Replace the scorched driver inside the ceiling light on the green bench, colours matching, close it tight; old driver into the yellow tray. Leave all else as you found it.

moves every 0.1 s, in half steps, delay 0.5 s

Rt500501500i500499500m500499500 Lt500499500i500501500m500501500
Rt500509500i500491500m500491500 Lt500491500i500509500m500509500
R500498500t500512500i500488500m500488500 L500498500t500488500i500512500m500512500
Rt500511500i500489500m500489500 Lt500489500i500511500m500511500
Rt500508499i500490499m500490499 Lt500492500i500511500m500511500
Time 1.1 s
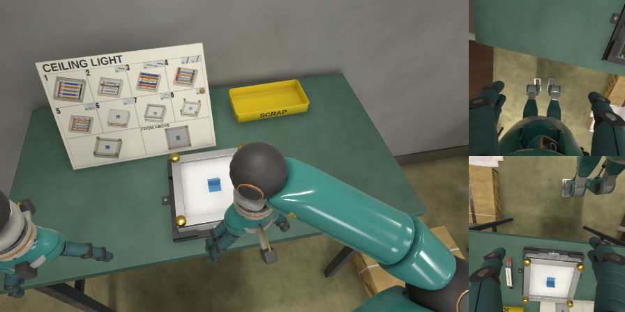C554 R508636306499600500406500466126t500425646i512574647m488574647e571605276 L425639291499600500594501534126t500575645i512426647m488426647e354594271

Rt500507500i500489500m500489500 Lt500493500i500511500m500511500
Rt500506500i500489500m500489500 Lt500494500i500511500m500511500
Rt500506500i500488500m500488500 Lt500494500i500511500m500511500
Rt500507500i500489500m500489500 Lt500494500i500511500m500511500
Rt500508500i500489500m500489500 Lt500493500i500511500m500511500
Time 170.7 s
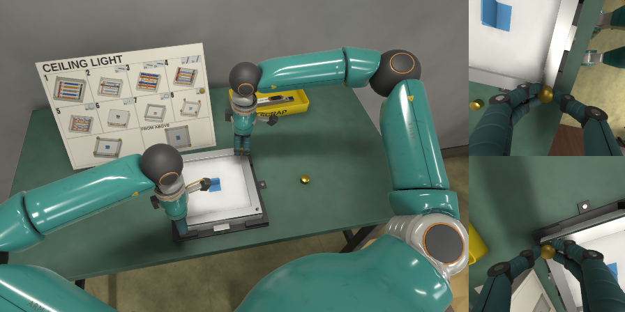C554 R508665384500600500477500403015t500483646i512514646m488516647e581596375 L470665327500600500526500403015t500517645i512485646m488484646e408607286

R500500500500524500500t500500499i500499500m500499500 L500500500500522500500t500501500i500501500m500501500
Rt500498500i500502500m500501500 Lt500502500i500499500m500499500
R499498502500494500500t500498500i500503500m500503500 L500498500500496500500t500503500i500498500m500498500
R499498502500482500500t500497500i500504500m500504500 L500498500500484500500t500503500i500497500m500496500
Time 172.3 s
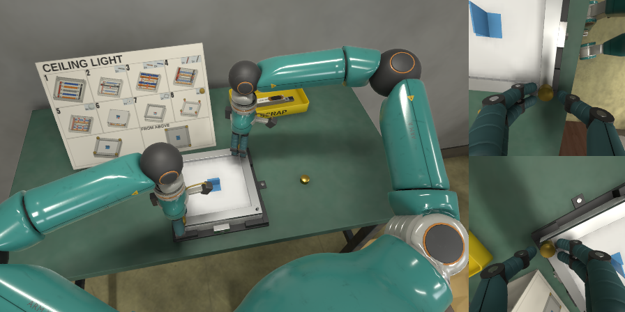C554 R507664384500600500483500401031t500475646i512523647m488524647e581596375 L470665326500600500532500405031t500524645i512476647m488477647e408606286

R499500497498388499500 L499500502500388500500
R501500498498390499500e499510504 L499500502501388498500e504486495
R500502500500390500500 L499500502501388498500
R501500498500388500500 L500500500500388500500
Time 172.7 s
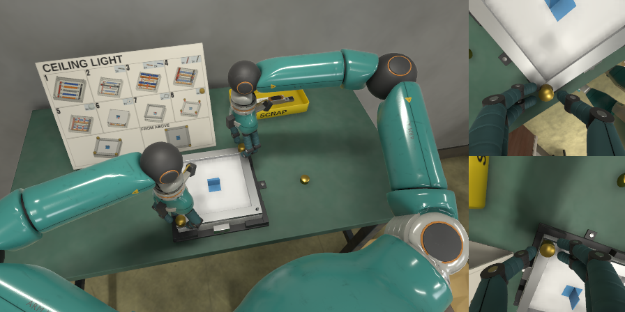C554 R507664383500600500570500428031t500475646i512523647m488524647e581601377 L471665327500600500595500470031t500524645i512476647m488477647e409603285

R501500498498390499500 L500500500498390499500e505486498
R501500498498388499500e499506502 L499500502499388497500
R501500498500390500500 L497500501500390500500
R501498498500388500500 L498500499500390500500
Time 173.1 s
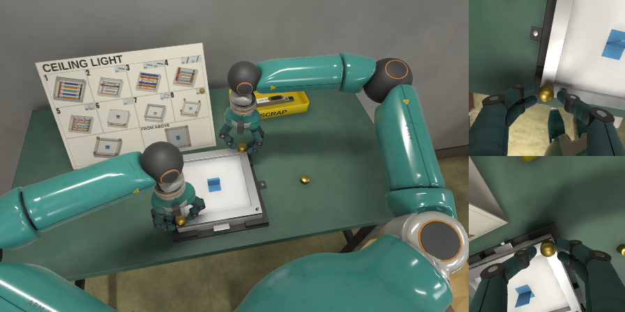C554 R507664383500600500600500504031t500475646i512523647m488524647e581604378 L470665327500600500586500552031t500524645i512476647m488477647e409600284

R502502501498388499500 L500500500500390500500e502486494
R500502500498390499500t500506500i500495500m500494500 L498500499500388500500t500496501i500505500m500505500
R500502500498388499500 L498502499501388498500
R500504500500408500500i500495500m500494500e501510503 L498504499501410498500t500496500i500505500m500505500
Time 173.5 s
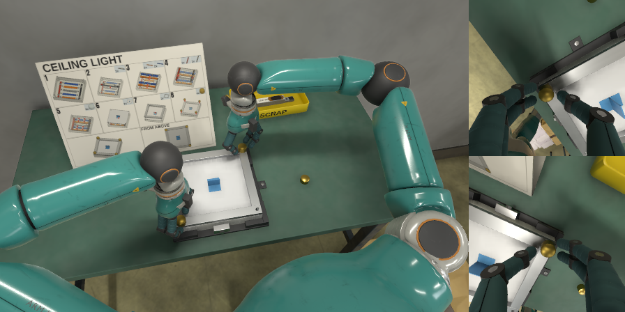C554 R507664383500600500564500577031t500475646i512523647m488524647e581606379 L470665327500600500519500598031t500524645i512476647m488477647e410598283

R500504500500448500500t500506500i500495500m500494500 L500504500498448499500t500495500i500505500m500505500
R502502501500474500500t500506500i500495500m500499500 L500502500498474499500t500494500i500505500m500505500
R500500500500486500500t500506500i500495500 L500502500500486500500i500505500m500505500
R500500500500492500500t500504498i500498499m500496498 L500500500500492500500t500499500i500501500m500501500
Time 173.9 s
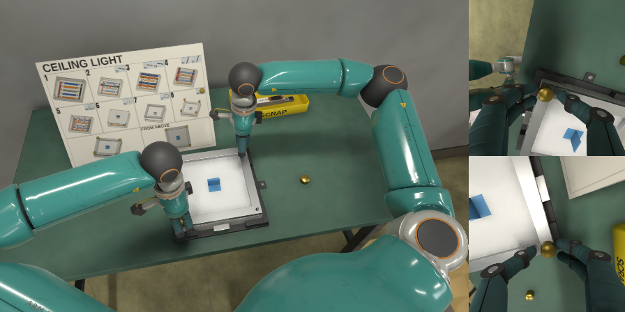C554 R507664383500600500497500600030t500476646i512523647m488523647e581609379 L470665327499600500449500586029t500524645i512477647m488477647e411596283

Rt500509496i500494497m500490497 Lt500493497i500505498m500506498
Rt500512494i500491496m500488496 Lt500487494i500509496m500510496
Lt500485494i500510496m500512496
Lt500489495i500508497m500509496
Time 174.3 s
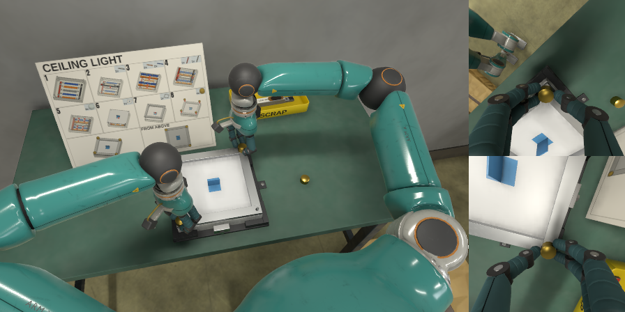C554 R507665383500600500451500587018t500483646i512517647m488518647e582610380 L470665327500600500416500554019t500519646i512483647m488482647e411595283

R500500500500502500500t500517493i500488496m500485495 L500500500500502500500t500484493i500512496m500513495
R500500500500506500500t500520490i500485494m500483493 L500500500500506500500t500480491i500514494m500515494
R500500500500512500500t500521490 L500500500500510500500i500515494m500516494
R500500500500516500500m500483493 L500500500502514501500t500480491e503496499
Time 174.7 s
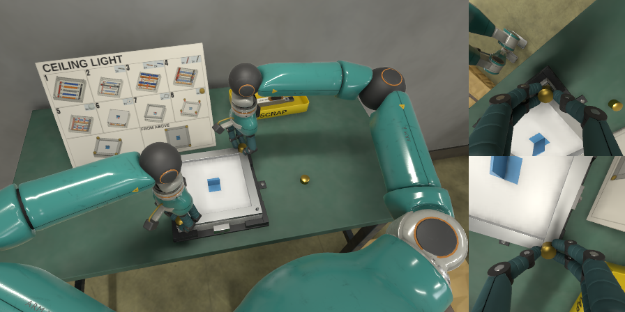C554 R507665383500600500448500586015t500484645i512516646m488517647e582610380 L470666327500600500414500551015t500517645i512485646m488484647e411595283

R500500500500538500500 L500500500502538501500t500479490
R500500500500576500500e499490497 L500500500500578500500i500516494m500517494
R498500499500602500500 L500500500499602502500t500478489i500517493m500517493
R500500500502610501500 L502500501501610503500e498508506
R500500500502612501500t500522490i500485494m500481493 L502500501499612502500t500475487i500519491m500519491
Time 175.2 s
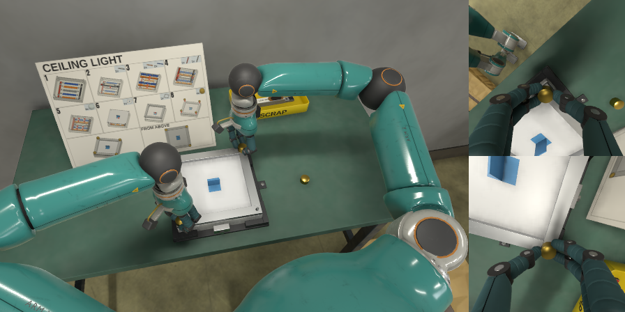C554 R507665383500600500452500588014t500484645i512515646m488516647e582610380 L470666327500600500416500554014t500516645i512485646m488484646e411595283

R500500500500612500500t500524488i500483493m500479492 L501500498500612500500t500473485i500521490m500521490
R500500500500612500500t500527485i500481491m500477490e498484495 L501500498500612500500t500472485i500522490e496510500
R500500500502612501500t500528485i500480491m500476490 L501498498502612501500
R501500498502612501500m500476489 L501498498502612501500
